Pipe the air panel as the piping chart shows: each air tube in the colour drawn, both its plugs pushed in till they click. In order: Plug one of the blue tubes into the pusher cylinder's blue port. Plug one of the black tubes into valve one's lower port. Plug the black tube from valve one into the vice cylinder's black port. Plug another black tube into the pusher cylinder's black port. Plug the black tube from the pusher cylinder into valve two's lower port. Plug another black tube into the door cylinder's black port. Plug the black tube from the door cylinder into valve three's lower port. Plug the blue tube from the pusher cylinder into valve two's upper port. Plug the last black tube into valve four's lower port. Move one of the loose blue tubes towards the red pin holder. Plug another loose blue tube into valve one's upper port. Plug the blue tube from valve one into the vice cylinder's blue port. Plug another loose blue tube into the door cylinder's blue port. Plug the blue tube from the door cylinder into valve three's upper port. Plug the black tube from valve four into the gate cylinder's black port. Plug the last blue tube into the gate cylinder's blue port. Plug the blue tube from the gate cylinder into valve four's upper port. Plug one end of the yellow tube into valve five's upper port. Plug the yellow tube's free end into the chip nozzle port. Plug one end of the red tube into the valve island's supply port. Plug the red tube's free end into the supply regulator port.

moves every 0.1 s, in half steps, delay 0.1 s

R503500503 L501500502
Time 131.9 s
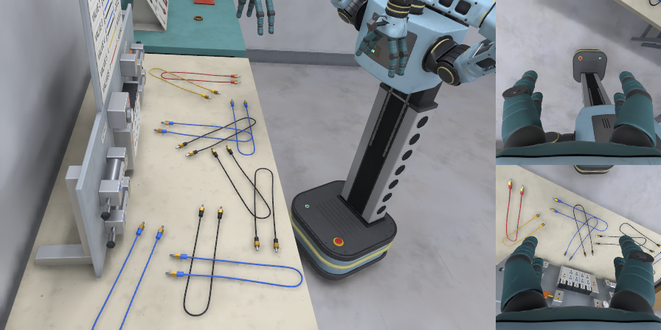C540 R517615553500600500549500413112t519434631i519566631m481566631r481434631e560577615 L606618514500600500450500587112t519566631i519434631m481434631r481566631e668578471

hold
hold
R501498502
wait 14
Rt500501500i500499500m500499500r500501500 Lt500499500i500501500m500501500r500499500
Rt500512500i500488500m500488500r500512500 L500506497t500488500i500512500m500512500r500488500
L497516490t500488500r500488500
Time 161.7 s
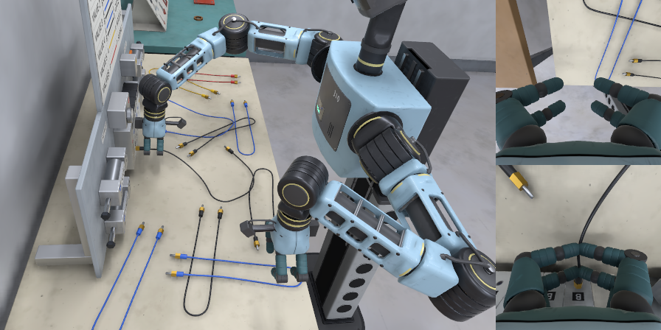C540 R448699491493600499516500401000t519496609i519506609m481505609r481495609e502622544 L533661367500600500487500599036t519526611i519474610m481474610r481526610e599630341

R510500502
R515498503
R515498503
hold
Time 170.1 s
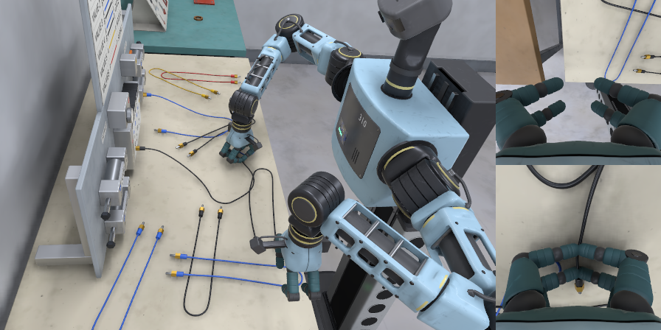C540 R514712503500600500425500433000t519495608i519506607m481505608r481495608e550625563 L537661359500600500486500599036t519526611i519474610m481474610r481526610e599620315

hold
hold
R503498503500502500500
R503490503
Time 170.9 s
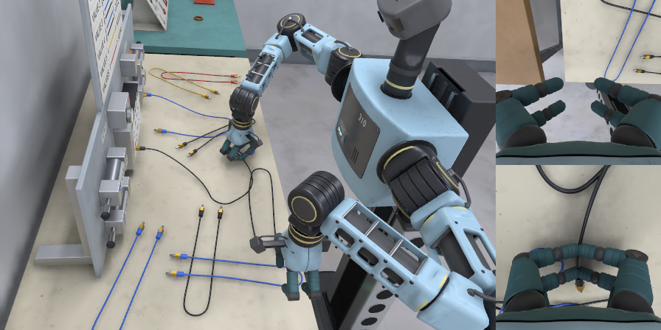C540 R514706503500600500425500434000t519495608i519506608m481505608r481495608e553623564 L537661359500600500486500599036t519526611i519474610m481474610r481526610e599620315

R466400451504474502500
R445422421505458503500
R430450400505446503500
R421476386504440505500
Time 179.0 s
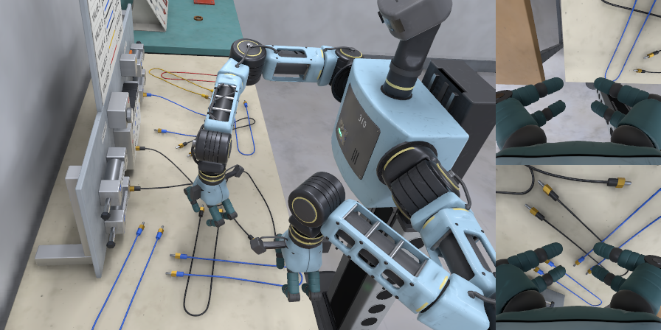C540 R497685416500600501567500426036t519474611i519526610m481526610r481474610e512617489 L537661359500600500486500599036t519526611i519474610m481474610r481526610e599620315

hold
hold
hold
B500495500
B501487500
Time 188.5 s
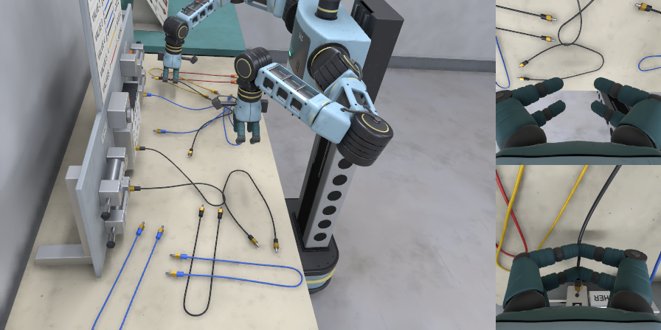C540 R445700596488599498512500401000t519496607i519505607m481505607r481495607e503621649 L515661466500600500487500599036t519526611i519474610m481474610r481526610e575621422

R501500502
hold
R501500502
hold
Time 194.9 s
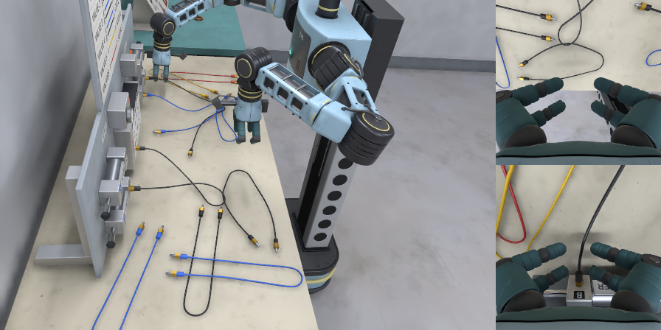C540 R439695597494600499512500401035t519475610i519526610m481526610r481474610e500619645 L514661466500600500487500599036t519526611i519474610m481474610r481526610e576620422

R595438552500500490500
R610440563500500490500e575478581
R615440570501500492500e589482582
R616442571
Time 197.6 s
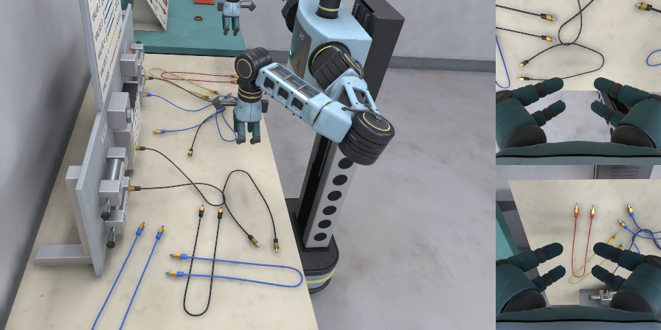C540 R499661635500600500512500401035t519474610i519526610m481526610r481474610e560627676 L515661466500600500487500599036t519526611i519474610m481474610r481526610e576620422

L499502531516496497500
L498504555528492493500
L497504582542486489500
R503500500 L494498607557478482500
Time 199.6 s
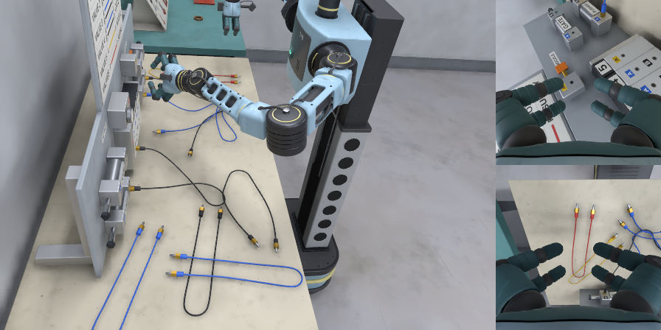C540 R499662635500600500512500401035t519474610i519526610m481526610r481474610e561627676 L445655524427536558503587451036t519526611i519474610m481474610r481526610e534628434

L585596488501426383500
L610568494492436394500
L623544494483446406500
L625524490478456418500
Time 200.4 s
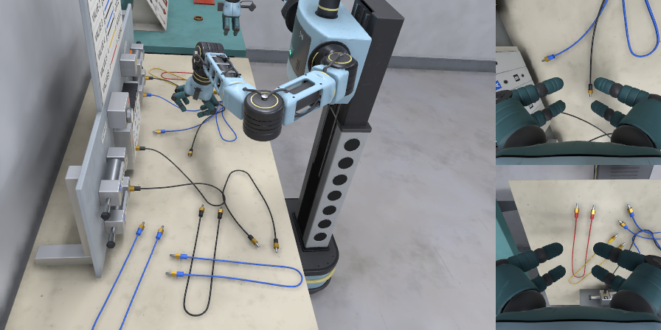C540 R500662635500600500512500401035t519474610i519526610m481526610r481474610e561627676 L479678518486599509598515491036t519526611i519474610m481474610r481526610e521627445

L548490487483490475500e487496516
L529492492e492496509
L515496496495498494500e495500507
hold
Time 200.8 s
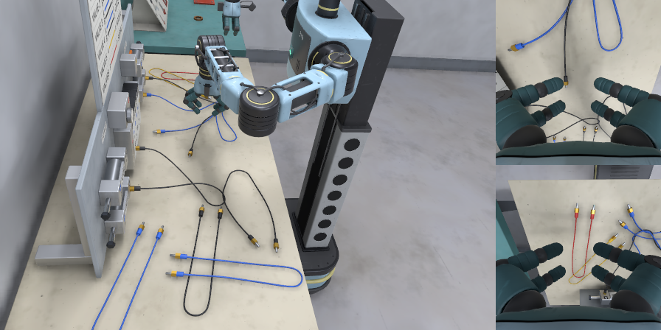C540 R499662635500600500512500401035t519474610i519526610m481526610r481474610e561627676 L487677516499600500600501496036t519526611i519474610m481474610r481526610e520626447

hold
hold
L496510498
L490522498
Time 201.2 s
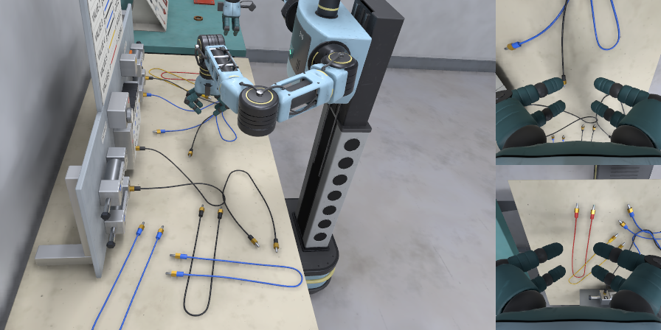C540 R499662635500600500512500401035t519474610i519526610m481526610r481474610e561627676 L487677516500600500600500496036t519526611i519474610m481474610r481526610e519626447

L478548495
L467570493
L458586493
L457588494
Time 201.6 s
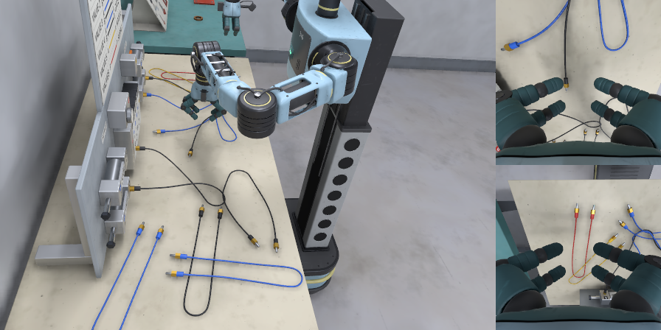C540 R500662635500600500512500401035t519474610i519526610m481526610r481474610e561627676 L484683516500600500600500496036t519526611i519474610m481474610r481526610e519629448

L465572495
L477550493
L489526496
L497510497501500502500
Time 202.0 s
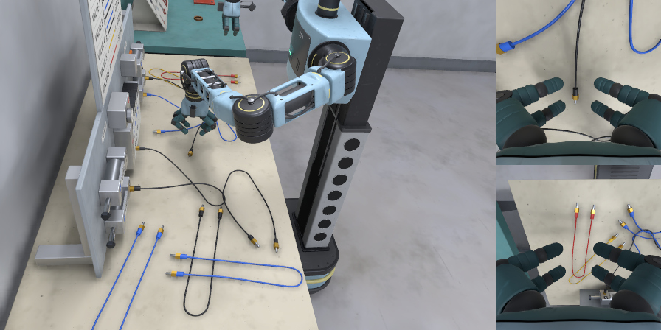C540 R499662635500600500512500401035t519474610i519526610m481526610r481474610e561627676 L477697515501600500600499496036t519526611i519474610m481474610r481526610e518635451

hold
hold
hold
L500522497t500497498i500504499m500504499r500496499
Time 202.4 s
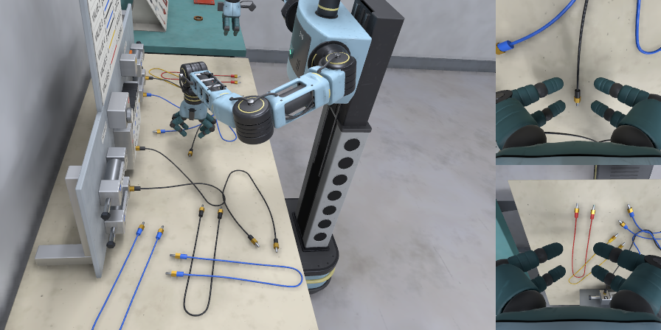C540 R499662635500600500512500401035t519474610i519526610m481526610r481474610e561627676 L476698515500600500600500496036t519526611i519474610m481474610r481526610e518635451

L499546496e499512506
L499564496t500496499
L499562496t500495500i500505500m500505500r500495500
L502550499501500502500t500495500i500505500m500505500r500495500
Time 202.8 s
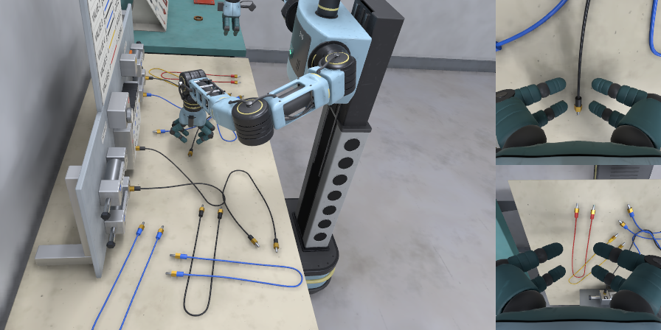C540 R499662635500600500512500401035t519474610i519526610m481526610r481474610e561627676 L476707514501600500600499496027t519522609i519479609m481479609r481521609e518638452

L502532499t500495500i500505500m500505500r500495500
L502516499t500495500i500505500m500505500r500495500
Lt500495500i500505500m500505500r500495500
Lt500495500i500505500m500505500r500495500
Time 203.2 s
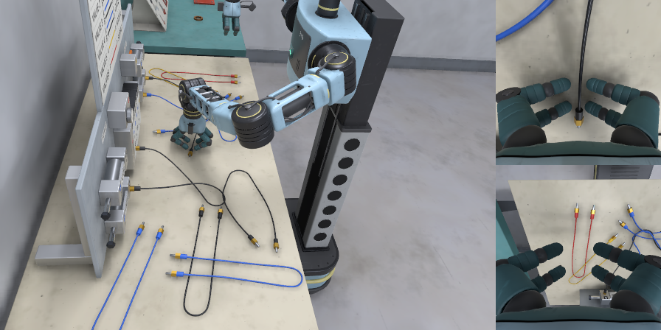C540 R500662635500600500512500401035t519474610i519526610m481526610r481474610e561627676 L476711515500600500600500496014t519515609i519485609m481485609r481515609e518640453

Lt500495500i500505500m500505500r500495500
Lt500495500i500505500m500505500r500495500
Lt500496501i500504501m500504501r500496501
Lt500496501i500504501m500504501r500496501
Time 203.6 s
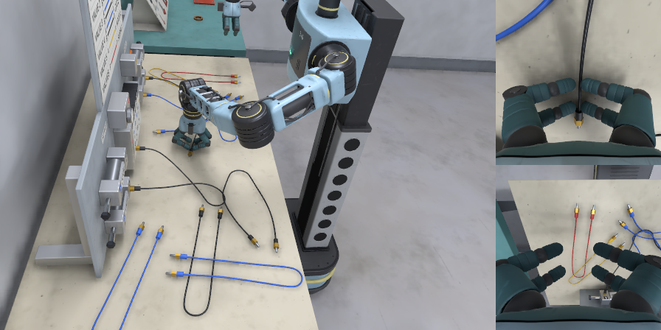C540 R500662635500600500512500401035t519474610i519526610m481526610r481474610e561627676 L476711515500600500600500496004t519510608i519490608m481490608r481510608e518640453

Lt500496501i500504501m500504501r500496501
Lt500495500i500505500m500505500r500495500
L502502499t500495500i500505500m500505500r500495500
L503494497t500494499i500506499m500501499r500499499
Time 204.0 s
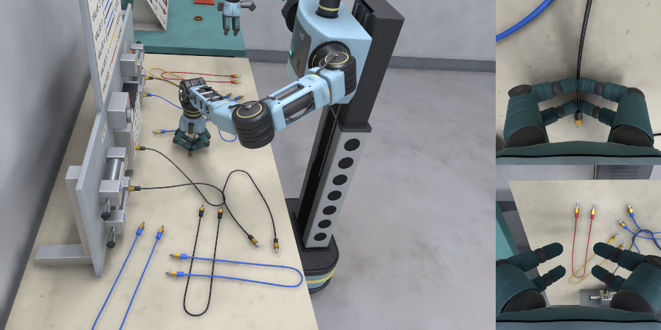C540 R500662635500600500512500401035t519474610i519526610m481526610r481474610e561627676 L476711515500600500600500496000t519506610i519493610m481493610r481507610e518640453

L503482497t500496497i500506496m500506496r500494496
L502454499t500490491i500515487m500515487r500485487
L502426499498504501500t500485484i500522476m500522478r500478478
L499406493498524501500t500484484i500523475m500522476r500478476
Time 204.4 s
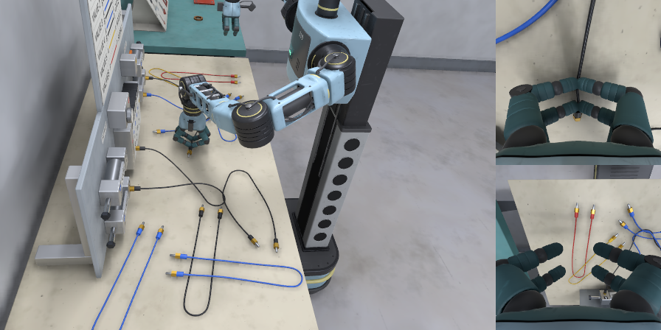C540 R499662635500600500512500401035t519474610i519526610m481526610r481474610e561627676 L476704515500600500600500496000t519505610i519493610m481494609r481506610e518637452

L497402484496550501500
L492420478493578501500m500521477e497452490
L492444473491594502500
L489468470490604503500
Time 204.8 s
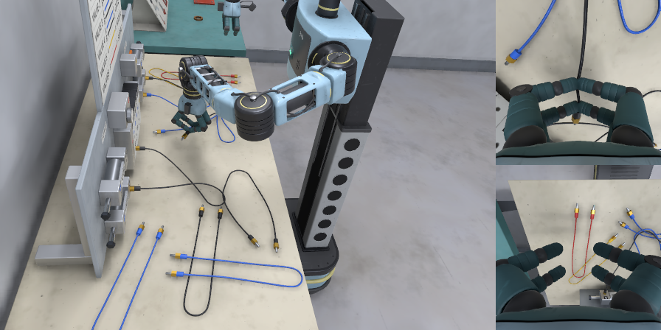C540 R500662635500600500512500401035t519474610i519526610m481526610r481474610e561627676 L475690512498600498591501458000t519504610i519493610m481495609r481505609e518630449

L489480470491606505500
L488490469492608506500r500480478
L482500468493606508500
L468522469495596507500e512498486
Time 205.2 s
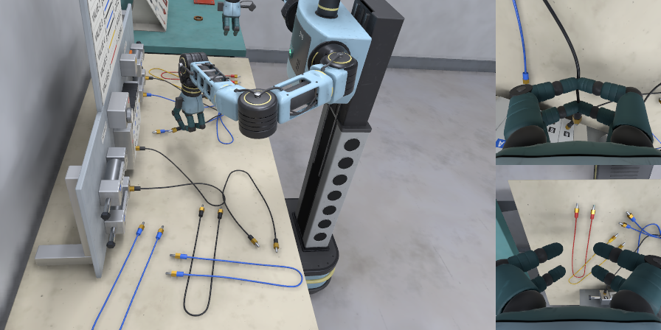C540 R500662635500600500512499401035t519474610i519526610m481526610r481474610e561627676 L472688506492600496548501412000t519504610i519493610m481495609r481505609e521628446

L455542472497580505500e503508497
L440556479498552504500e492512512
L435556486500526503500e481522528
L441542491e481516528
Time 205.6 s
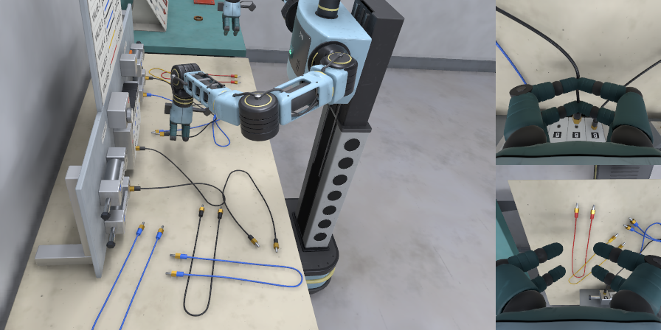C540 R499662635500600500512500401035t519474610i519526610m481526610r481474610e561627676 L462696503489599498512500401000t519504610i519493610m481495609r481505609e520630448

L457522494
L478508498
hold
hold
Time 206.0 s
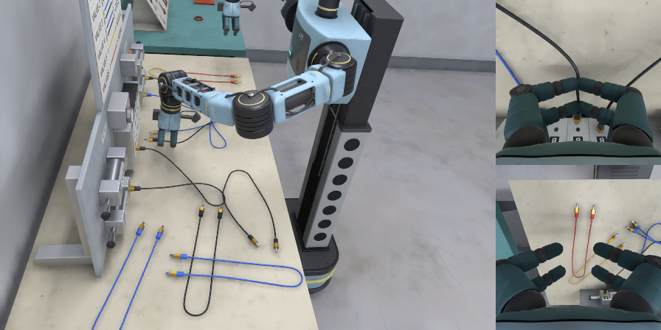C540 R499662635500600500512500401035t519474610i519526610m481526610r481474610e561627676 L456699502488599499512500401000t519504610i519493610m481495609r481505609e518631451

L502500499
hold
hold
hold
L495500494
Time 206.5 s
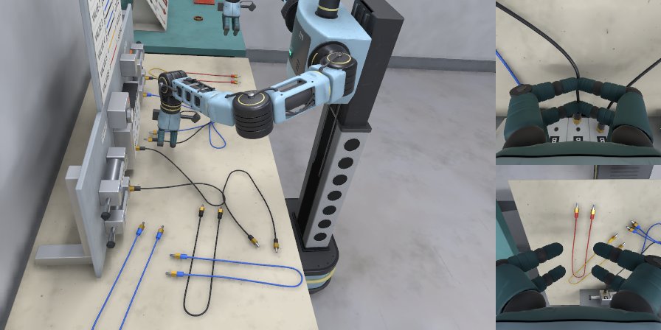C540 R499662635500600500512500401035t519474610i519526610m481526610r481474610e561627676 L456700502488599499512500401000t519504610i519493610m481495609r481505609e518631451

L485500491
L480500491
L477498493
L479498493
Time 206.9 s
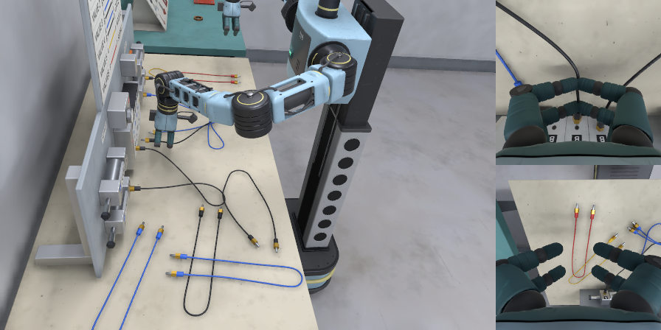C540 R499662635500600500512500401035t519474610i519526610m481526610r481474610e561627676 L453700501488599499512500401000t519504610i519493610m481495609r481505609e517631452

L482498497
L484500500
L484500500
hold
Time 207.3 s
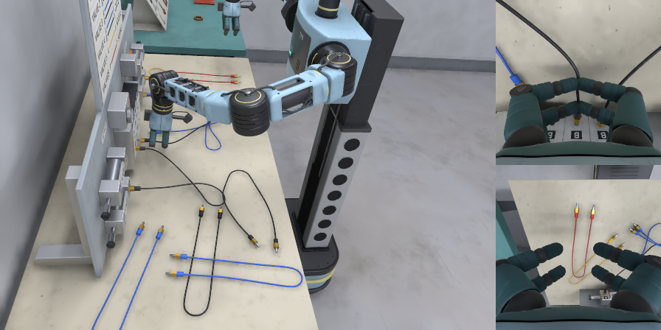C540 R500662635500600500512500401035t519474610i519526610m481526610r481474610e561627676 L450700501488599499512500401000t519504610i519493610m481495609r481505609e515631454

L493498501t500486486i500521478m500519480r500481480
Lt500485485i500522476m500520478r500480478
hold
L500498497
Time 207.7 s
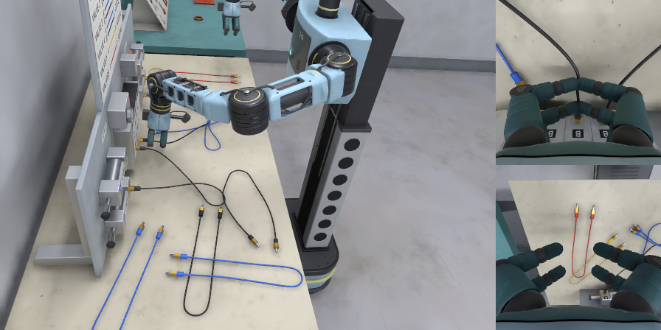C540 R499662635500600500512500401035t519474610i519526610m481526610r481474610e561627676 L449700501488599499512500401000t519504610i519493610m481495609r481505609e515632455

hold
hold
hold
L492500496
L483500495502502499500
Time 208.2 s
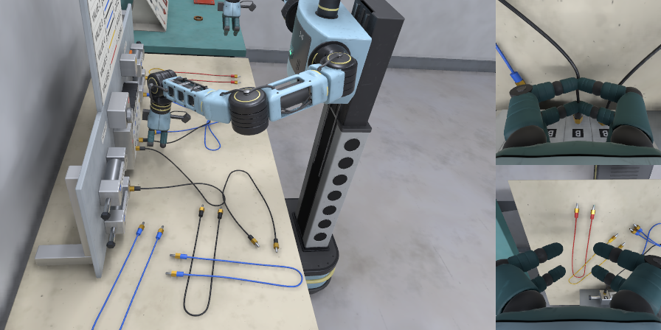C540 R500662635500600500512500401035t519474610i519526610m481526610r481474610e561627676 L449700501488599499512500401000t519504610i519493610m481495609r481505609e515632455

L477498493
L475498494
L475498494500500500500
L478500495
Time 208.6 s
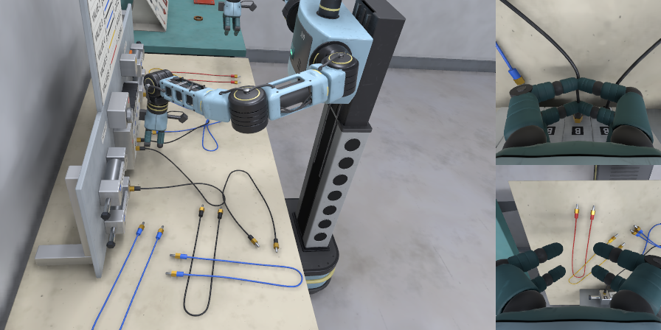C540 R500661635500600500512500401035t519474610i519526610m481526610r481474610e560627676 L447700501488599499511500401000t519504610i519493610m481495609r481505609e514632457

hold
hold
L488500494
L499500496
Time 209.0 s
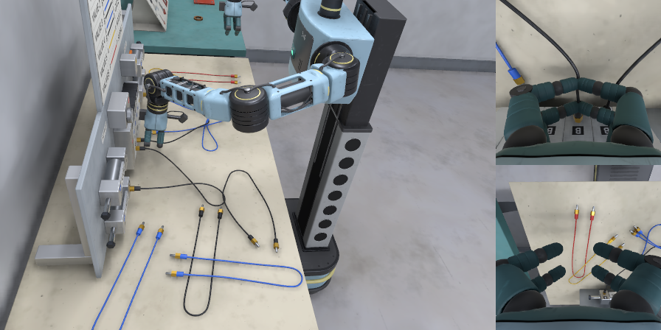C540 R501661635500600500512500401035t519474610i519526610m481526610r481474610e560627676 L447700501488599499511500401000t519504610i519493610m481495609r481505609e514632457

L507500497
L513500497
L512498498
hold
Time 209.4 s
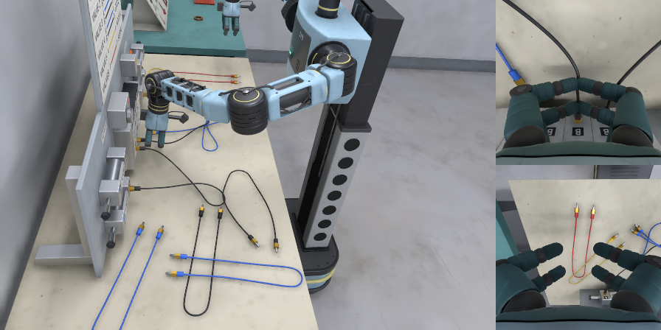C540 R499662635500600500512499401035t519474610i519526610m481526610r481474610e560627676 L448700501488599499511500401000t519504610i519493610m481495609r481505609e515632455

L507498499t500486486i500521478m500519480r500481480
Lt500486487i500520480m500518482r500482482
Lt500485485i500522477m500520479r500480479
Li500522476r500480478
L503498497t500493491i500514485m500512487r500488487
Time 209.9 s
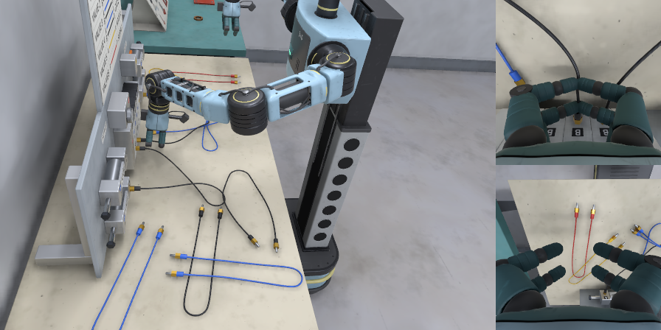C540 R499662635500600500512500401035t519474610i519526610m481526610r481474610e561627676 L448700501488599499511500401000t519504610i519493610m481495609r481505609e515632455

L500498497t500508498i500497496m500495497r500505497
L503488497t500517500i500482500m500481501r500519501
L509476498500500500500t500517502i500479502m500479502r500522502
L525456496500500497500t500515502m500481502r500519502
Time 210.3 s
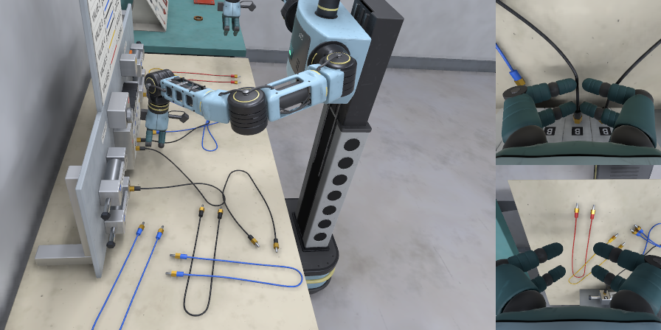C540 R499662635500600500512500401035t519474610i519526610m481526610r481474610e561627676 L448699501489599499511500401014t519516609i519485608m481485609r481514609e515632455

L544444491499498493500t500507501i500492501m500492501r500508501
L574440477500494487500e528470455
L600446461502486483500e546468435
L608458439503468482500
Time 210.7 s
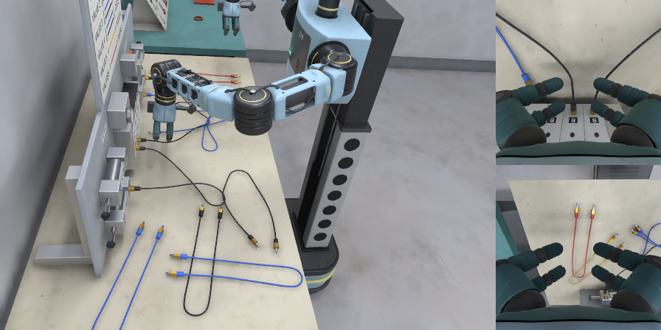C540 R499662635500600499512499401035t519474610i519526610m481526610r481474610e561627676 L459688498494600499514500401035t519526610i519474610m481474610r481526610e520626447

L607474422504450486500
L594486409502432490500
L586494403502424493500
L580498402501418494500
